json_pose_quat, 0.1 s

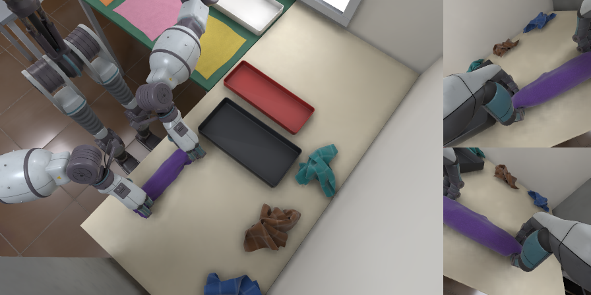R 455 -191 21, -1 0 -100, 100 -1 -1, 31, tips 22 35 152, 30 85 153, 6 88 153. L 458 40 20, 0 -1 -100, -100 0 0, 39, tips 22 -31 152, 30 -89 154, 6 -91 154. Base. Camera 784 -165 1047, -21 27 -94, 78 63 0
{"right": {"position": [0.455, -0.191, 0.021], "rotation": [0.003, -0.709, -0.705, 0.003], "gripper": 0.031, "thumb": [0.022, 0.035, 0.152], "index": [0.030, 0.085, 0.153], "middle": [0.006, 0.088, 0.153]}, "left": {"position": [0.458, 0.040, 0.020], "rotation": [0.001, 0.708, -0.706, 0.003], "gripper": 0.039, "thumb": [0.022, -0.031, 0.152], "index": [0.030, -0.089, 0.154], "middle": [0.006, -0.091, 0.154]}, "base": [0.000, 0.000, 0.000]}

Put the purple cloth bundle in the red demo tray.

{"right": {"position": [0.455, -0.190, 0.021], "gripper": 0.033, "thumb": [0.021, 0.033, 0.152], "index": [0.030, 0.086, 0.154], "middle": [0.006, 0.087, 0.154]}, "left": {"position": [0.458, 0.040, 0.019], "rotation": [0.002, 0.708, -0.706, 0.002], "gripper": 0.048, "thumb": [0.021, -0.024, 0.153], "index": [0.030, -0.093, 0.155], "middle": [0.006, -0.093, 0.155]}}
